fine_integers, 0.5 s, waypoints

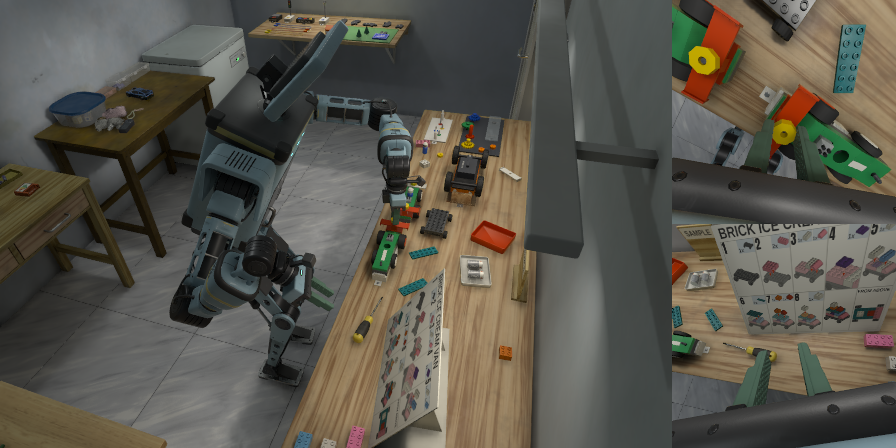R 373 -493 255, 67 15 -72, 22 -98 0, 32. L 475 29 101, 0 0 -100, 27 -96 0, 24. Base. Camera 595 -1219 1127, -20 74 -64, 97 22 -4
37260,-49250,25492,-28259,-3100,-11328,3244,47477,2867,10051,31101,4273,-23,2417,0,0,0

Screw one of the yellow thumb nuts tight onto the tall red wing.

37272,-49254,25522,-28256,-3098,-11333,3244,47570,2968,10051,31367,-918,93,1598,7,-13,0
